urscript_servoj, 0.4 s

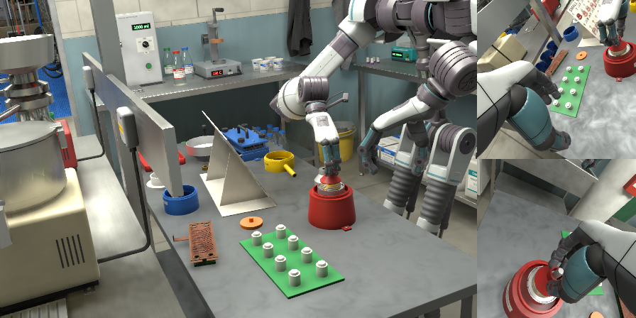R joints 57 19 -63 114 45 -74 12, 506 182 173, -2 2 -100, 42 91 1, 22, tips 22 33 153, 34 75 154, 9 76 154. L joints 93 89 -86 100 116 -57 -49, 568 539 304, 1 0 -100, -65 76 -1, 69, tips 21 -13 153, 34 -102 155, 9 -103 155. Torso joints 543. Base. Camera 1266 1349 716, -35 -88 -34, -91 40 -9
servoj([0.9865, 0.3350, -1.1075, 1.9863, 0.7909, -1.2936, 0.2066]) # right
rq_move(208) # right
set_thumb([0.022, 0.033, 0.153]) # right
set_index([0.034, 0.075, 0.154]) # right
set_middle([0.009, 0.076, 0.154]) # right
servoj([1.6269, 1.5516, -1.5073, 1.7390, 2.0233, -0.9882, -0.8480]) # left
rq_move(107) # left
set_thumb([0.021, -0.013, 0.153]) # left
set_index([0.034, -0.102, 0.155]) # left
set_middle([0.009, -0.103, 0.155]) # left
set_torso([0.543])
set_base([0.000, 0.000, 0.0000])

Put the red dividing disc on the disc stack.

servoj([0.9940, 0.3331, -1.1033, 1.9921, 0.7981, -1.3046, 0.2113]) # right
rq_move(189) # right
set_thumb([0.022, 0.027, 0.153]) # right
set_index([0.034, 0.081, 0.154]) # right
set_middle([0.009, 0.082, 0.154]) # right
rq_move(106) # left
set_index([0.034, -0.103, 0.155]) # left
set_base([0.000, 0.000, 0.0001])
